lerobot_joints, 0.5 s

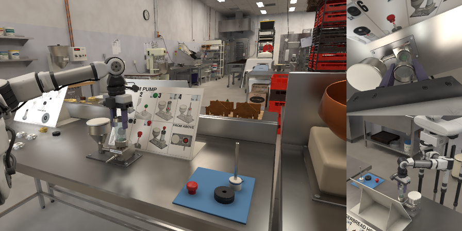R joints -75 103 78 96 75 100 -31, 702 217 147, 0 0 -100, 13 -99 0, 44. Torso joints 630. Camera 220 -473 405, 73 63 -27, 65 -76 -3
{"j1.pos": -74.9, "j2.pos": 103.1, "j3.pos": 78.3, "j4.pos": 95.9, "j5.pos": 75.5, "j6.pos": 99.9, "j7.pos": -31.3, "grip.pos": 40, "t1.pos": 630.1}

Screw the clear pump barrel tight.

{"j1.pos": -74.8, "j2.pos": 103.2, "j3.pos": 78.4, "j4.pos": 95.9, "j5.pos": 75.3, "j6.pos": 99.9, "j7.pos": 33.5, "grip.pos": 35, "t1.pos": 629.8}
